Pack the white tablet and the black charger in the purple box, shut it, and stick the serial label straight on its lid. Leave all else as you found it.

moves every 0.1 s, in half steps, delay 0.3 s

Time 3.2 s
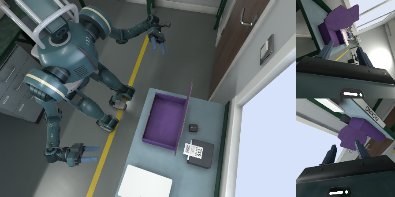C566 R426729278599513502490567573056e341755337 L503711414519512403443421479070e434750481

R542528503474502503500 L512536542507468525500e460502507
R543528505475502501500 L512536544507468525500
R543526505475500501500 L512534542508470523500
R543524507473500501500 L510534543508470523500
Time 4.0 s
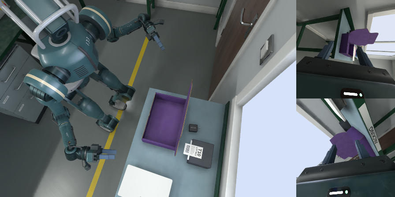C566 R445741279599513497490591541056e352758341 L507726433553535423490412454070e416749487

R542518511473500501500 L506536546507468525500
R541516514473500501500 L506536544506468523500
R542516516475502501500 L508536544506468523500
R540516516475502501500 L506536546506470523500
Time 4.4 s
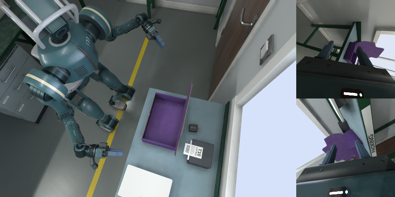C566 R454745281599512494490597524056e357759343 L509733442562548438516415450070e413748488

R537514513475500501500 L506534544506472523500
R521510509484500502500 L503522528506482515500
R507502504 L503508510504492505500
R500500500500500500500 L500500500
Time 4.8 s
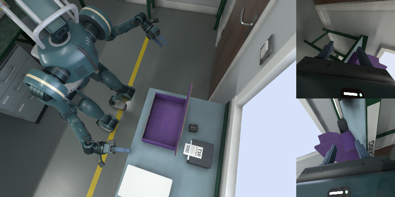C566 R463748285599511491490599506056e361759345 L510741452565561454541421454070e412748488

R500500500
hold
hold
B500502497
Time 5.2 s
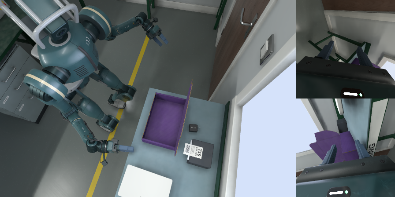C566 R465749285599511491489599501056e361759345 L511743454565564460547424455070e413748489

B501505492
B501509486
B502512481
B502516476
B503519470
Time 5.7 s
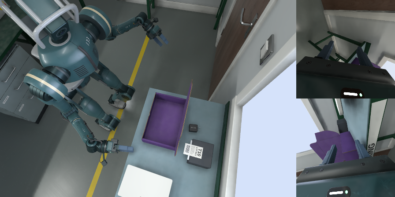C566 R464749285599511490490599501056e361759347 L512742453564564459546424454070e416748489

B503523464
B504525460
B505528456
B506531452
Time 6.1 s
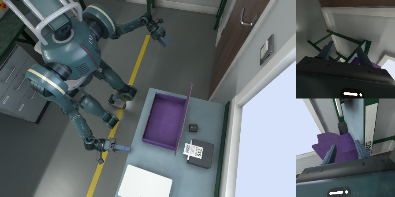C566 R459749285598511483490599502056e361759353 L518743450562564455543424451070e423748492

B506533448
B506535445
B506537442
B507538440
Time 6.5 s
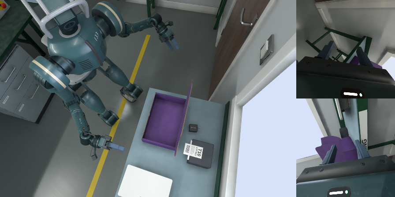C566 R451749286595511471490599503056e362759365 L530743441556564447537424446070e441748495

B507539438
B507540437
B507540437
B508540436
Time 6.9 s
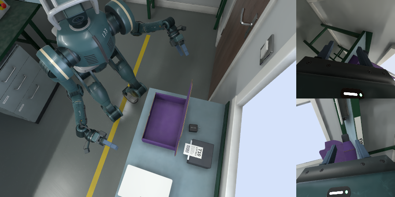C566 R439749288588511454491599505056e367759385 L546743427545564438526424440070e472748496

B508540437
B507540437
B507538440
B507537440
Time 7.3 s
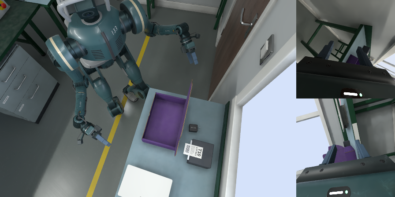C566 R427749293578511438492599507056e375759402 L558743409532564431514424436070e499748491

B507536443
B506534446
B505532450
B504529454
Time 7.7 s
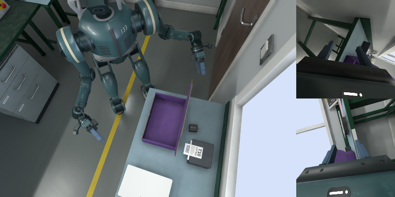C566 R419749299568511427493599508056e382759412 L566743393521564427504424435070e516748484

B504527458
B504524462
B504521468
B503517473
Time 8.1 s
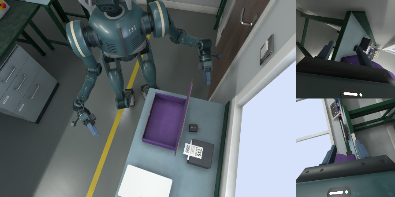C566 R411749306555511417494599509056e394759425 L571743375509564424494424435070e539748472

B502514478
B501510483
B501507489
hold
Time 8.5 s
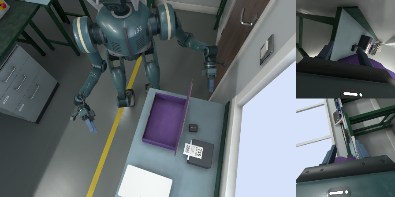C566 R408749310548511413495599509056e400759429 L573743366503564424488424436070e547748466

hold
hold
hold
hold
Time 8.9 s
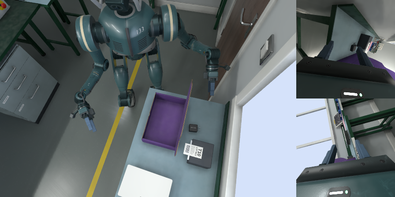C566 R406749312545511411495599509056e402759431 L574743362500564423486424436070e551748463

L482502474515500500500
L463504448529500500500
L457504435537500498500
L457504439537500500500
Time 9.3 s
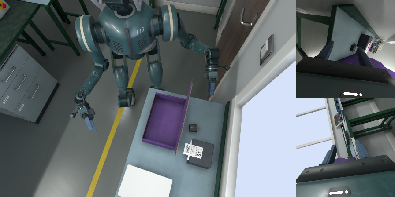C566 R406749312545511411495599509056e402759431 L573743362500564423486424436070e551748463

L457502441537500500500
L457502439535500499500e555446381
L457502439535500499500e550434385
L457502441535500501500e531436384
